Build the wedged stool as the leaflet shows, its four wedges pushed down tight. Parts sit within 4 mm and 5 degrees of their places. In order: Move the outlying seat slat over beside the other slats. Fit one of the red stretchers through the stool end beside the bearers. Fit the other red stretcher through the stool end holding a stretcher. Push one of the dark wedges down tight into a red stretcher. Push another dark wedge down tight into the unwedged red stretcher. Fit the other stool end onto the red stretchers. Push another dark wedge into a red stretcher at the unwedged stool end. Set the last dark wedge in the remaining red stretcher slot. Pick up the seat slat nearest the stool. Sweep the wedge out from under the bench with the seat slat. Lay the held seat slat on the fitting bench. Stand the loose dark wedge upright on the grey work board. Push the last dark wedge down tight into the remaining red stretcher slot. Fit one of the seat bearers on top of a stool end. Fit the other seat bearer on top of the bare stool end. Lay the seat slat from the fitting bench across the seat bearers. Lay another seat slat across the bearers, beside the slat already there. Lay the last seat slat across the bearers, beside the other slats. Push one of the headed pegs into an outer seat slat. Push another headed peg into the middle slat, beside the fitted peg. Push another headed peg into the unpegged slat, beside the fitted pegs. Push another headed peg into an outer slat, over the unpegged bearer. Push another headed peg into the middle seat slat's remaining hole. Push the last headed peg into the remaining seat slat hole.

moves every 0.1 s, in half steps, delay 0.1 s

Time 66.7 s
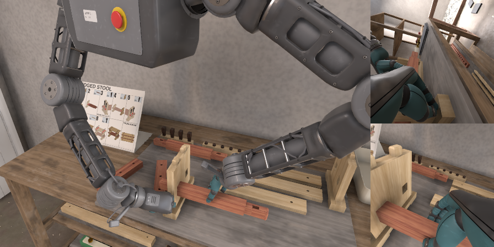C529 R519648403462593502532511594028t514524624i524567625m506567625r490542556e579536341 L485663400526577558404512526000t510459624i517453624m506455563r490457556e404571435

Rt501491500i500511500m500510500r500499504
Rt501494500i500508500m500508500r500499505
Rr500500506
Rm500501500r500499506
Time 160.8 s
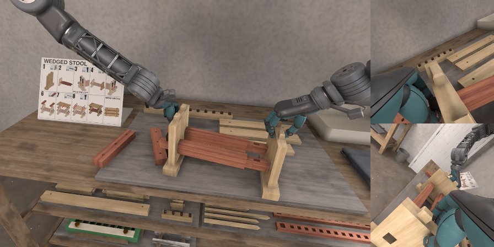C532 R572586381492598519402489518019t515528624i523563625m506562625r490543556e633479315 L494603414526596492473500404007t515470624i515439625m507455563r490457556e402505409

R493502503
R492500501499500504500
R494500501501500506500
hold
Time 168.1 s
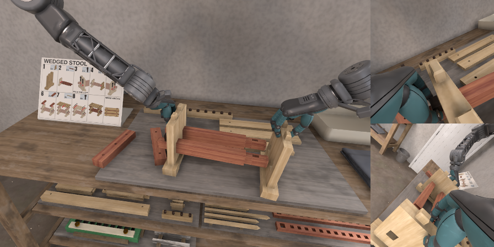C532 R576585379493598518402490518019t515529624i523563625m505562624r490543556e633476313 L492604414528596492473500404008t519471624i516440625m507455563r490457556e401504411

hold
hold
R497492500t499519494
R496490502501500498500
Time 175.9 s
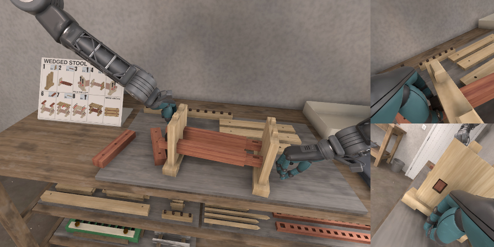C532 R586625377476597506406475524000t515543623i524551625m505550625r490541560e626506330 L492604414527596492473499404008t519470624i517440625m507455563r490457556e402504410

hold
hold
hold
R489502502
R475502507
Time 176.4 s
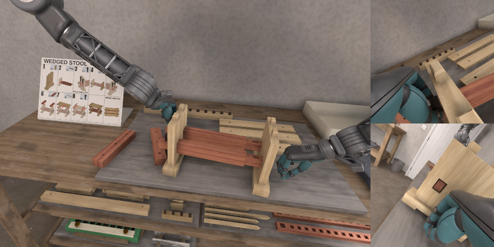C532 R587625377476597506406475524000t515543623i524551625m505550625r490541560e626506330 L492604414527596492473500404008t519470624i516440625m507455563r490457556e402504410

R467502508m500499499
R470502508t500503499
R471500506
R474500506502500501500
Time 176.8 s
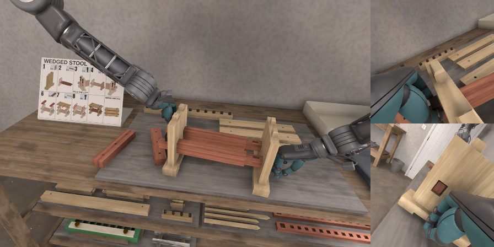C532 R579625379476597506406475524000t515543623i524551625m505550624r490541560e625507331 L492604414527596492473500404008t519470624i516440625m507455563r490457556e402504410

R476500505e500504507
R473500507 Lt500470488
R471500509
R470502508
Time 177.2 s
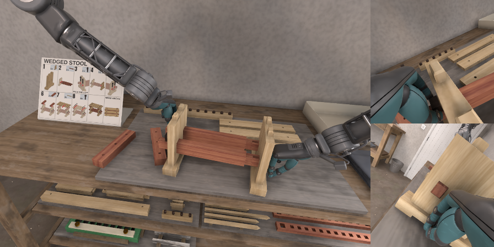C532 R576625379476597507406475524000t516542623i524551625m505548624r490541560e625508331 L492604414527596492473500404008t518470624i516440625m507455563r490457556e401504410

R467502508m500501501
R467500508t500503499
R470500508m500502501
R473500507i499498499
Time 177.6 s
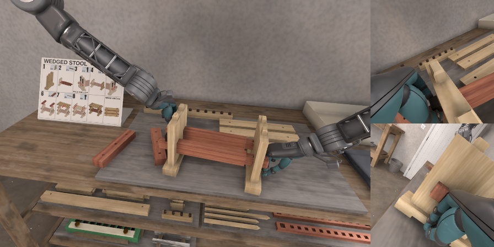C532 R571625381476597507406475524000t516542624i524551625m505547624r490541560e624509332 L492604414527596492473500404008t518470624i516440625m507455563r490457556e401504410

R478502506
R481500506
R482500504t501503499
R482500504
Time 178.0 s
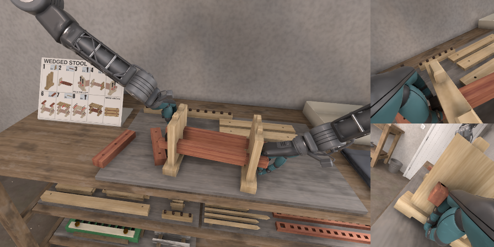C532 R568625382475597507406474524000t516542624i524551625m505547624r490541560e623510332 L492604414527596492473500404008t518470624i516440625m507455563r490457556e402504410

R483500503
R483500503
R486500502
hold
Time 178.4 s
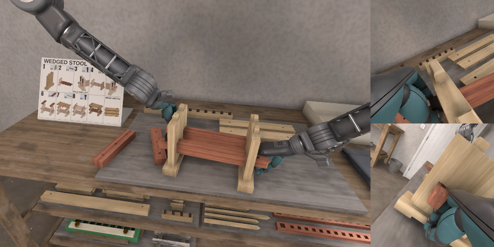C532 R566625382476597507406475524000t516542624i524551625m505547624r490541560e623510333 L492604414527596492473500404008t518470624i516440625m507455563r490457556e402504410

hold
hold
R514498495 Lt500484496i502515495
R534496490 L498508499t501500500i500501500
R553492484m500501500 L496490499t500502500i500498500e493498520
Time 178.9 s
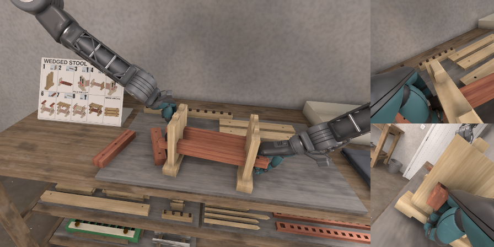C532 R569625381475597507406474524000t516542623i524551625m505549625r490541560e624509332 L492604414527596492473499404009t519471624i516440625m507455563r490457556e402504410

R555484486 L489468502t500504500i500496500e484490543
R540462489 L479442509t498509500i500490500m500500502r500501502e472476566
R526436494 L468432516t497508500i499489500m500499504r500501505e468466585
R518412496m500499500 L453452530t497504500i499493500m500501506r500501505e471462595
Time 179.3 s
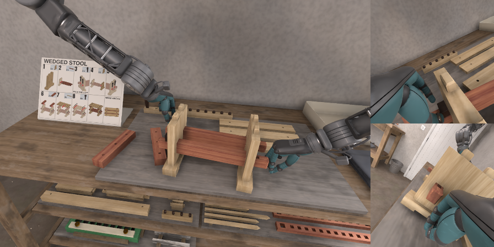C532 R578617379476597507406475524000t516542623i524551625m505550625r490541560e628501328 L488594416526596492473499404021t517479624i516430626m507455565r490458558e396500423

R515402503 L445480542501500498500t498500500m500500506r500501506e479464594
R518414530 L450498538m500500505r500501505e488472578
R520436564 L462502529m500501505r500501504e496480554
R525466592 L480500518m500500502
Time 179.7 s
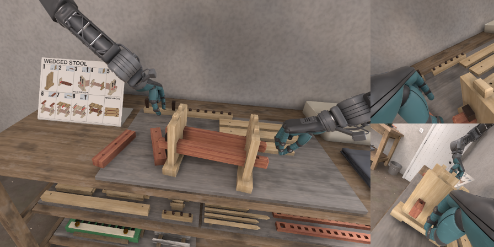C532 R582599385476597507406475524000t516542623i524551625m505549625r490541560e633490324 L478592423527596492473500404022t516479624i515428626m507455572r490459565e393494439

R525490605m501499499e509526559 L494500505m500500502r500500501
R526500608e507532572 Lm500500502r500500501
R526500610e503532574 Lm500501501
R526500610e499532576 Lm500501501
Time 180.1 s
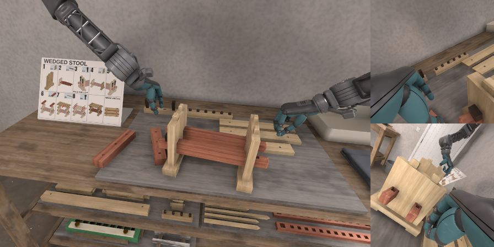C532 R587598407476597506406475524000t516542623i524551625m506549625r490541560e634496338 L477592424527596493473500404022t516479624i515428625m507456574r490460566e393493440

R526500610e495530578
R527500609e491528580
R527500609e486526584
R527500609t500502499e483524589
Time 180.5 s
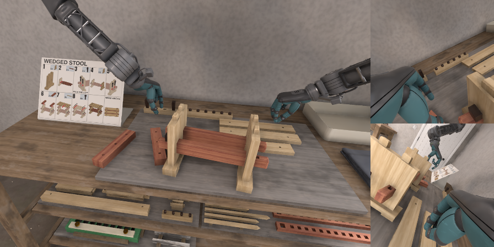C532 R592598430476597506406475524000t516542623i524551625m506549625r490541560e633502355 L477592424527596493473500404022t516479624i515428625m507457574r490460566e393493440

R526500608e477520592
R525500602500502500500e474516590
R523500591e470512585
R517500569
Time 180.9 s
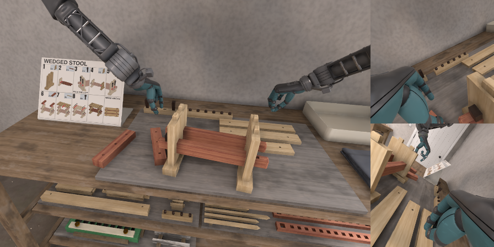C532 R598598451475597506406474524000t516542623i524551625m506549625r490541560e627506374 L477592424527596493473500404022t516479624i515428625m507457574r490460566e393493440

R510500547
R507502525
hold
hold
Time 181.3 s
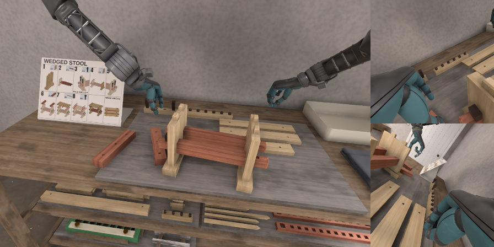C532 R599598458475597506406475524000t516542623i524551625m506549625r490541560e624507381 L477592424527596493473500404022t516479624i515428625m507457574r490460566e393493440

hold
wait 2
R499502502
hold
hold
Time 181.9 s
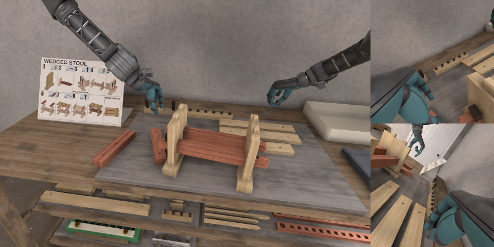C532 R599598458476597506406475524000t516542623i524551625m506549625r490541560e624507381 L477592424527596493473500404022t516479624i515428625m507457574r490460566e393493440

hold
hold
B498504500
B493512500
B488521500
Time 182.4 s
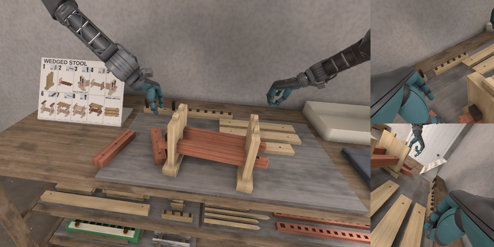C532 R598598458476597506406475524000t516542623i524551625m506549625r490541560e622507381 L476592424527596493473500404022t516479624i515428625m507457574r490460566e391493440

B483529501
B479537501
B476544501
B472550500
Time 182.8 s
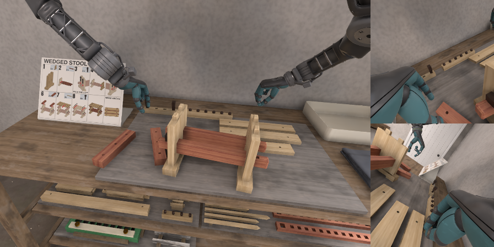C532 R580598461476597506406475524000t516542623i524551625m506549625r490541560e605507383 L459592426527596493474500404022t516479624i515428625m507457574r490460566e374493442

R497500500 B469554500
B467558501
B466561501
B465562501
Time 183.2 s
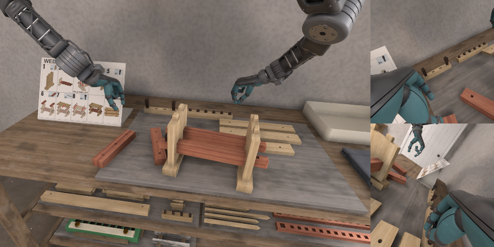C532 R553598464476597506406475524000t516542623i524551625m506549625r490541560e578507387 L431592430527596493474500403022t516479624i515428625m507457574r490460566e347493445

B465562501
B466561501
B467559501
B469555501
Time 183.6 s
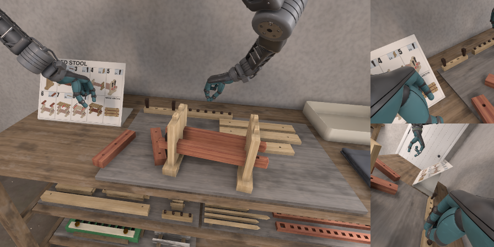C532 R523598468476597506406475524000t516542623i524551625m506549625r490541560e549507391 L401592434527596493474500403022t516479624i515428625m507457574r490460566e318493449

B472550501
B475544500
B479537500
B483530500
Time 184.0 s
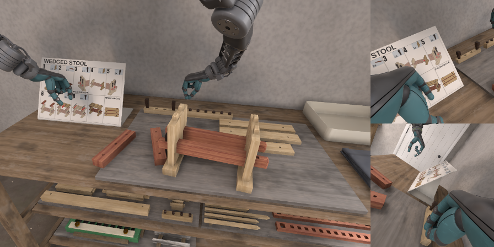C532 R501598471476597506406475524000t516542623i524551625m506549625r490541560e527507394 L379592436527596493474500403022t516479624i515428625m507457574r490460566e296493451

B488522501
B493514500
hold
hold
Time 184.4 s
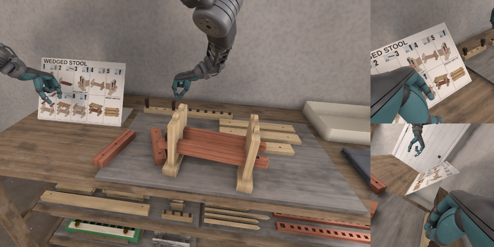C532 R493598472476597506406475524000t516542623i524551625m506549625r490541560e519507395 L372592438527596493474500403022t516479624i515428625m507457574r490460566e288493453

B500500500
Rt500501500i500501501
Rt500490502i501515504m499493491r500500501
Rt499468504i498533504m498488475r500500502
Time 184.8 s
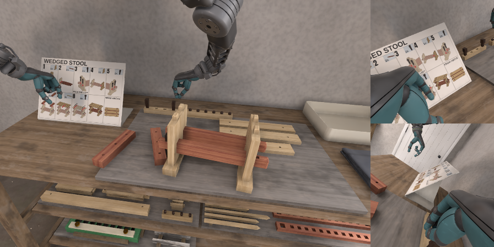C532 R494598472476597506406475524000t517537624i525560628m506545620r490541561e519507395 L372592437527596493474500403022t516479624i515428625m507457574r490460566e288493453

Rt499457501i493547498m499492459r500499504
Rt500459498i492537495m501500463r500499505
Rt500473496i494523495m501505478
Rt500487497i496513496m501503493
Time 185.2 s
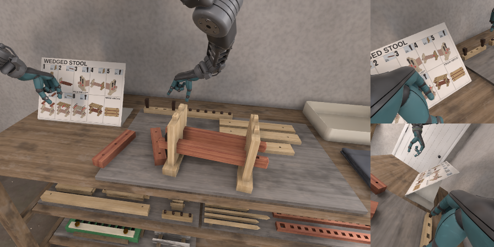C532 R494598472476597506406475524060t516494625i517598626m506541579r490540566e519507395 L372592437527596493474500403022t516479624i515428625m507457574r490460566e288493453

Rt499493498m501502497
Ri499505498m501502497
Rt500507501i500495501
R493496500498506499500t500518502i500489502
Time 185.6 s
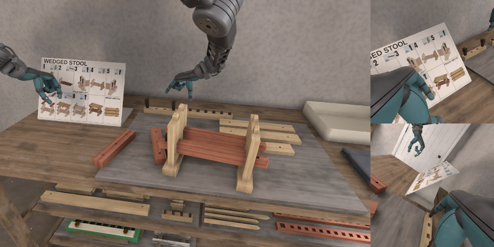C532 R494598472476597506406475524070t515489623i515604624m506544575r490540566e519507395 L372592437527596493474500403022t516479624i515428625m507457574r490460566e288493453

R484490501497514500500i500484501
R474484501494524501500t500513500i500487500
R468478504493530500500t500511500i500490500
R463474503493534500500t500513500i500488500
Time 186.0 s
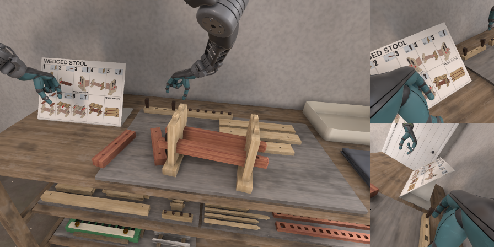C532 R489595473477597506411476539042t515508624i515587625m506544574r490540566e523506389 L372592437527596493474500403022t516479624i515428625m507457574r490460566e288493453

R462472502493536500500t500513500i500488500
R462474502493538500500i500489500e524476473
R462476505492538501500t500505499i500495499m500500499
R468480506492538501500t499500500i500497500m499500500
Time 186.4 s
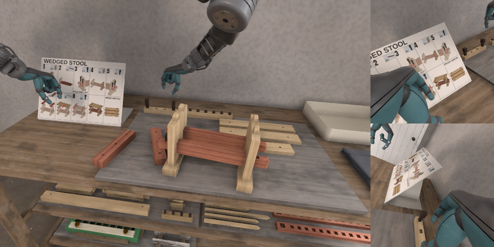C532 R481590473479598506424480562023t515521624i515574625m506544574r490540566e528501383 L372592437527596493474500403022t516479624i515428625m507457574r490460566e288493453

R474486508492536501500t500505499i500492499m500500499r500500499
R480492510493536500500t501516497i502482496m500500497r500500497
R486498512493536500500t500505499i500496499m500499500r500500499e515456533
R492502511494530501500t500495501i499507501m500500501r500500501e513452547
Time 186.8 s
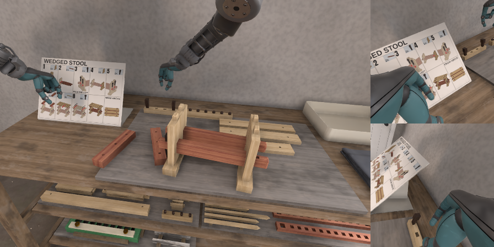C532 R477588475481598506443484581006t516531623i516561623m506544572r490540564e531494386 L372592437527596493474500403022t516479624i515428625m507457574r490460566e288493453

R495504511496522502500e507464542
R487504511496516505500e492518497
R497508508493520503500t500498500m500500501e478568449
R516522509491530499500e469580440
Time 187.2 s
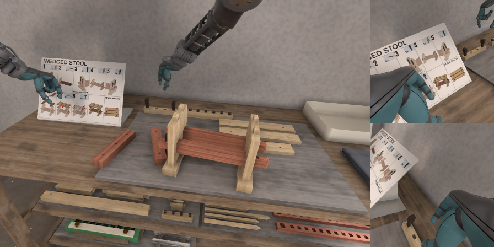C532 R475589477479598505456486589021t515521624i515572625m506544574r490540566e530496386 L372592438527596493474500403022t516479624i515428625m507457574r490460566e288493453

R528528516492536497500
R527530524492538497500
R526536526491538499500
R528540526493538500500
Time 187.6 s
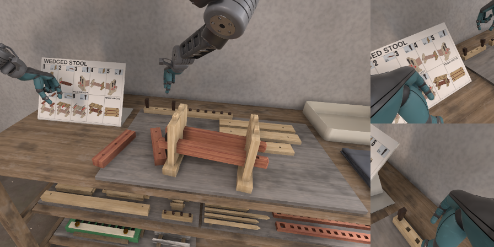C532 R481595481482598504481493598021t515522624i515573625m506543575r490540566e523508381 L372592437527596493474500403022t516479624i515428625m507457574r490460566e288493452

R528538526493536500500
R526536522493534500500
R525532520493530500500
R518526516496522499500
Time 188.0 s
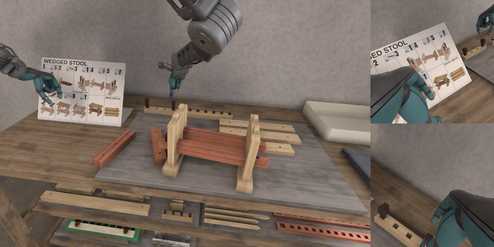C532 R486603486482598502505499600021t515522624i515573625m506543575r490540566e515516382 L372592437527596493474500403022t516479624i515428625m507457574r490460566e288493452

R512516511497516498500
R506508505498508499500
hold
R502500501
